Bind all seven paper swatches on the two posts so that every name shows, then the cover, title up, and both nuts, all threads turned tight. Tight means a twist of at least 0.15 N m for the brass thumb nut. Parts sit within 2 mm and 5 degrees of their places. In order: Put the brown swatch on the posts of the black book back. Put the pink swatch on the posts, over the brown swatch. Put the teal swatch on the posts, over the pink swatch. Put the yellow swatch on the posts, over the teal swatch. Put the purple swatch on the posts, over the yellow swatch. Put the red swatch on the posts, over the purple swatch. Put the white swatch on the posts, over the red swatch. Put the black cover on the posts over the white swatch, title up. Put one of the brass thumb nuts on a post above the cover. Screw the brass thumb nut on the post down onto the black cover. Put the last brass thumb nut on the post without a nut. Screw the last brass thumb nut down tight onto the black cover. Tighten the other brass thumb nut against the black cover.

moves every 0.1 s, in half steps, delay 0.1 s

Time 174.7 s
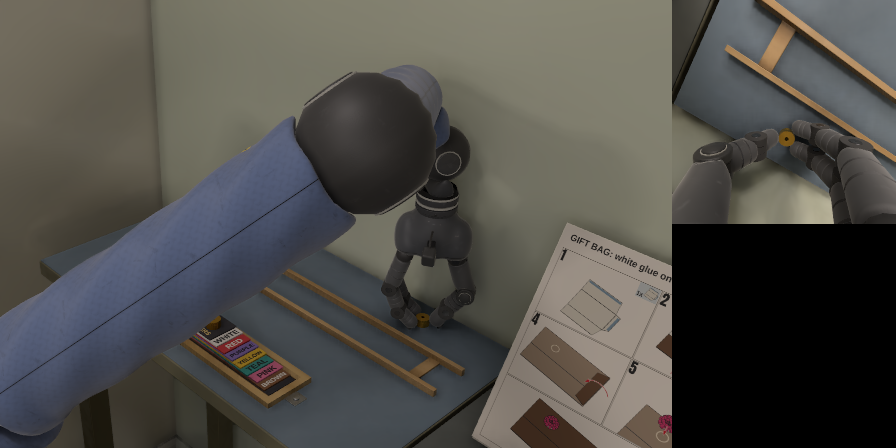C529 R543689529500600500403500524014t500482675i515519677m485519678e510574426

R497494501m500498500
R497490501i500499500
R497482501
R498472499t500501500
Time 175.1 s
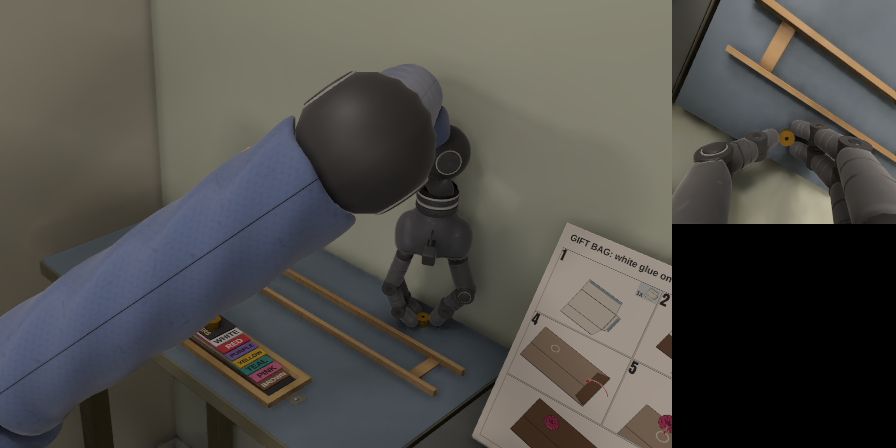C529 R543688529500600500403500524013t500482675i515518677m485518678e509574426

R490458499500496500500
R473446499500486500500t500502500i500499500m500498500
R456446498500476500500t500500501i500499501
R465466498498480499500t500502501i500497501m500496501
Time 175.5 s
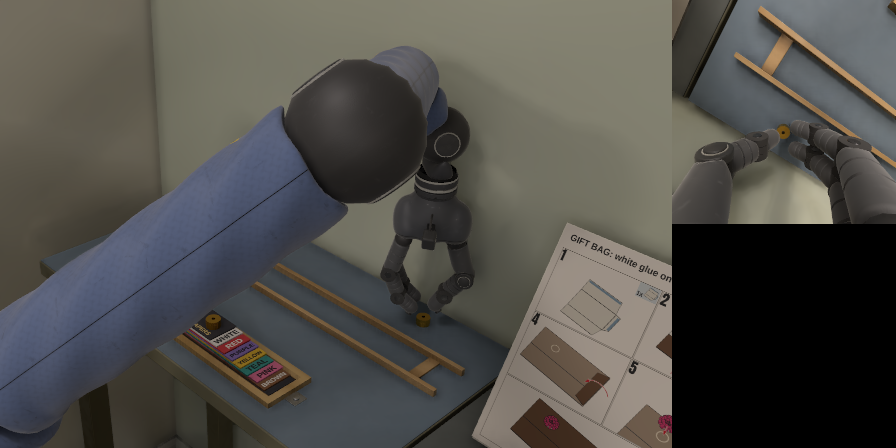C529 R540679529500600500402500517011t500484675i515517677m485516678e505569423

R485488499t500503501i500496501m500496501
Rt500504500i500495500m500495500
Rt500504501i500494500m500494500
Rt500505500i500494500m500494500
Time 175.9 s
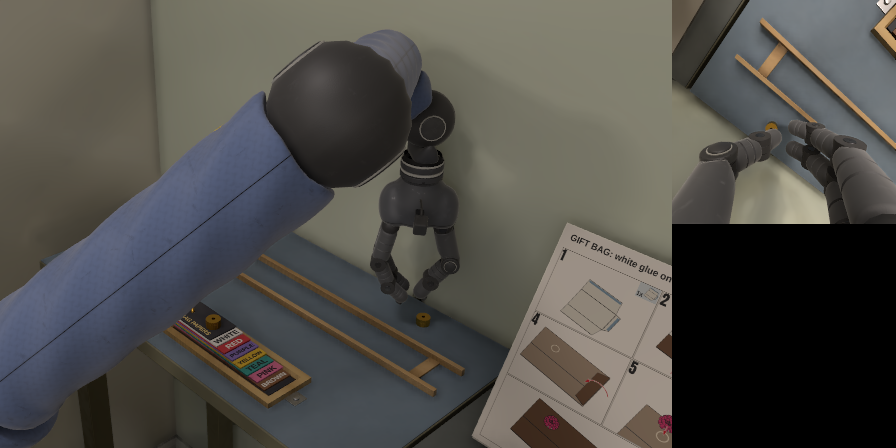C529 R537676528500600500401500511003t500487676i515513678m485512678e504568424

Rt500502500i500498500m500499500
R499500502t500489500i500510500m500511500
R504504501500504500500t500485500i500515500m500516500
R509508503500508500500t500487500
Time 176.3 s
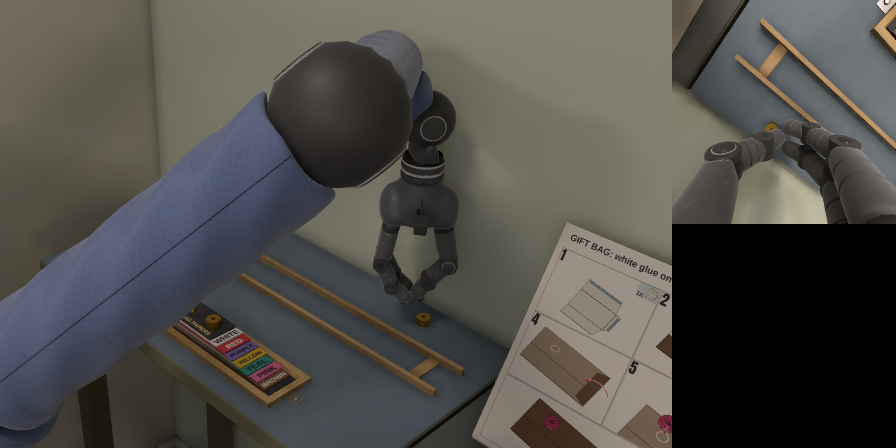C529 R537677528500600500401500511007t500484677i515514678m485514678e504568424

R514512503500510500500
R516514503500510500500
R516514503501512498500
R513512505501510498500
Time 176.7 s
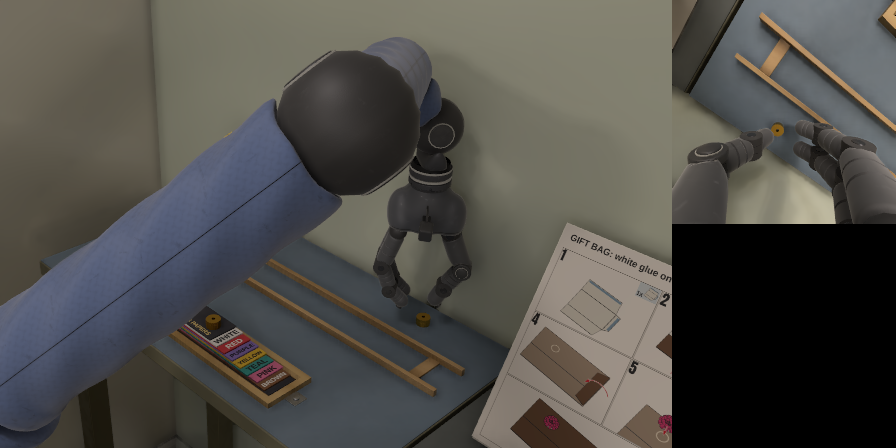C529 R541680529500600500402500519027t500475677i515524678m485524679e507571425

R511508504500508500500
R506504502500504500500
hold
hold
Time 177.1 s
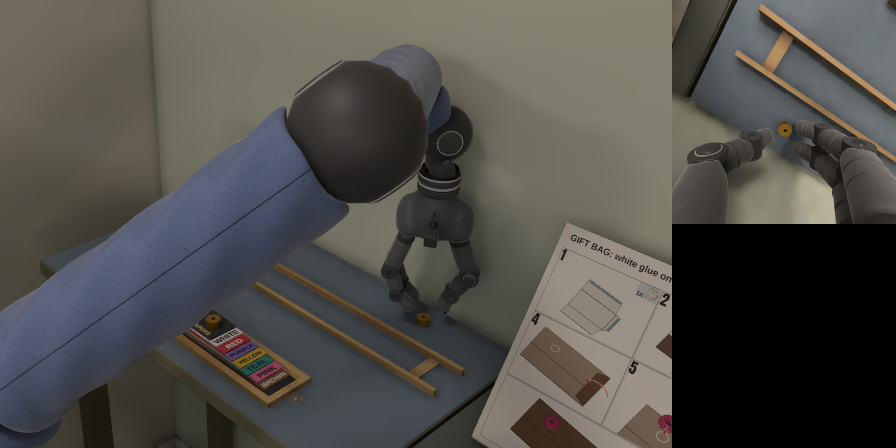C529 R543682529500600500403500523027t500475677i515524678m485524679e508572426

hold
R497498501
R497502501
R498508499
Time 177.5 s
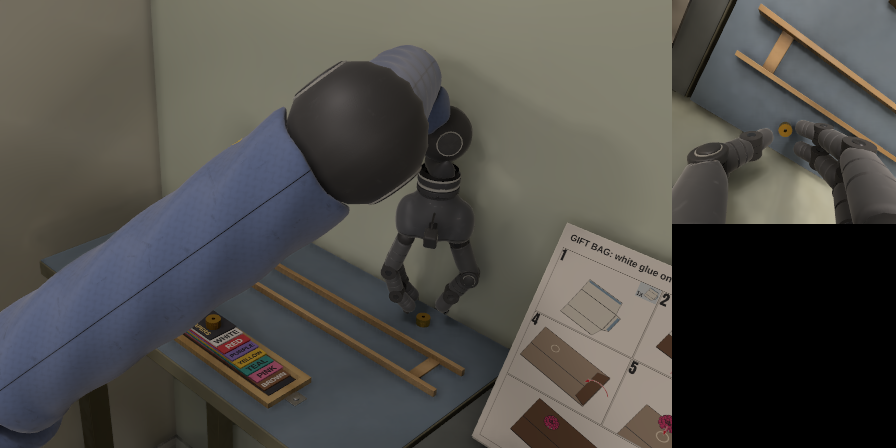C529 R543682529500600500403500523027t500475677i515524678m485524679e508572426

R498514499
R498518499
R497516501
R497514501
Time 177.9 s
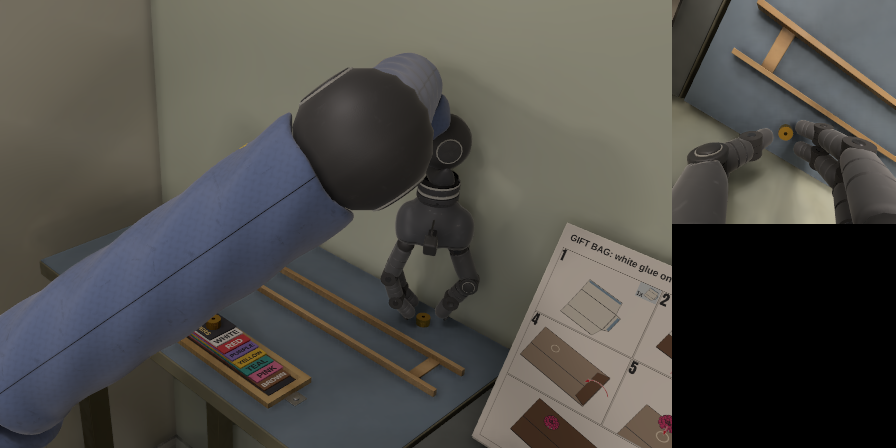C529 R543686529500600500403500523027t500475677i515524678m485524679e510574426

R497512501
R497510501
hold
hold
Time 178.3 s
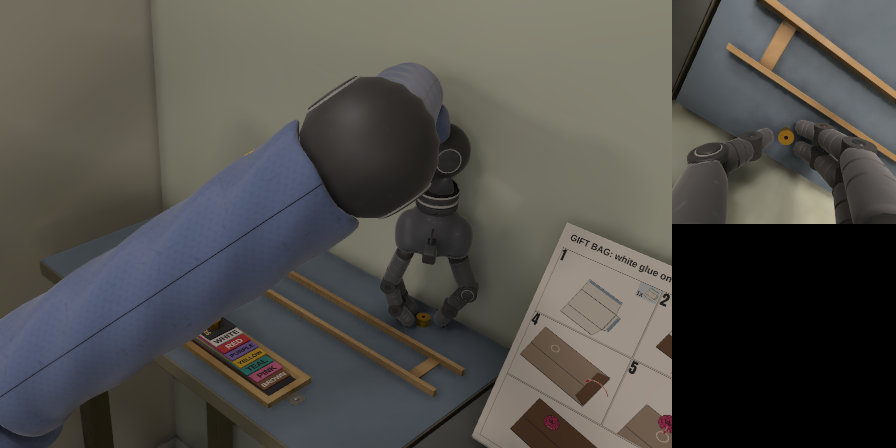C529 R543688529500600500403500523027t500475677i515524678m485524678e511576426

Rt500505500i500495500m500495500
Ri500494500m500494500
Rt500505500
Rt500505500i500494500m500494500
